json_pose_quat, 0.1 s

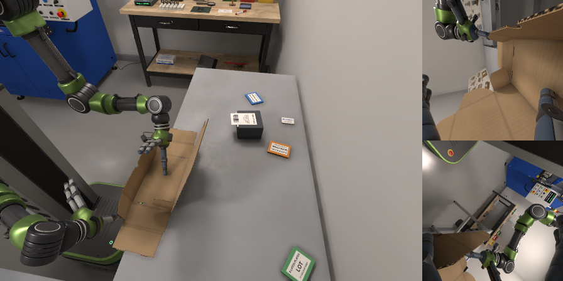R 372 -147 82, -33 85 -42, -69 9 72, 126, tips 0 -102 128, 12 101 129, -12 101 129. L 527 -4 100, 9 -97 -24, 16 25 -96, 126, tips 0 90 138, 12 -101 129, -12 -101 129. Base. Camera 803 -412 753, -11 65 -75, 99 17 0
{"right": {"position": [0.372, -0.147, 0.082], "rotation": [0.078, -0.415, 0.733, 0.533], "gripper": 0.126, "thumb": [0.000, -0.102, 0.128], "index": [0.012, 0.101, 0.129], "middle": [-0.012, 0.101, 0.129]}, "left": {"position": [0.527, -0.004, 0.100], "rotation": [0.082, 0.035, 0.786, -0.611], "gripper": 0.126, "thumb": [0.000, 0.090, 0.138], "index": [0.012, -0.101, 0.129], "middle": [-0.012, -0.101, 0.129]}, "base": [0.000, 0.000, 0.000]}

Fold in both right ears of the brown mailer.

{"right": {"position": [0.374, -0.148, 0.082], "thumb": [0.000, -0.105, 0.124], "index": [0.012, 0.102, 0.128], "middle": [-0.012, 0.102, 0.128]}, "left": {"position": [0.524, -0.007, 0.092], "rotation": [0.074, 0.030, 0.777, -0.625], "thumb": [0.000, 0.109, 0.117], "index": [0.012, -0.103, 0.128], "middle": [-0.012, -0.103, 0.128]}}
